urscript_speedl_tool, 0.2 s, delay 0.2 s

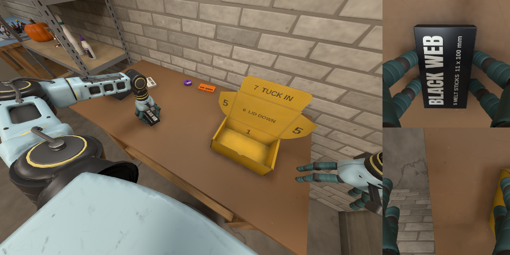R 395 400 88, 0 100 0, -85 0 52, 112, tips 19 -66 131, 19 66 131, -19 66 131, -19 -66 131. L -223 516 462, 0 100 0, -76 0 -65, 52, tips 19 33 131, 19 -35 131, -19 -35 131, -19 33 131. Base. Head 32 53. Camera 1404, 0 80 60, 100 0 0

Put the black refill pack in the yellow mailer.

speedl(in_tool([0.000, 0.000, 0.000, 0.00, 0.00, 0.00]), a=5) # right
rq_move(0) # right
set_thumb([0.000, 0.000, 0.000]) # right
set_index([0.000, 0.000, 0.000]) # right
set_middle([0.000, 0.000, 0.000]) # right
set_ring([0.000, 0.000, 0.000]) # right
speedl(in_tool([0.132, -0.076, -0.087, 0.01, 0.00, 0.42]), a=5) # left
rq_move(170) # left
set_thumb([0.000, 0.000, 0.000]) # left
set_index([0.000, 0.000, 0.000]) # left
set_middle([0.000, 0.000, 0.000]) # left
set_ring([0.000, 0.000, 0.000]) # left
set_base([0.000, 0.000, 0.00])
set_head([0.00, 0.00])
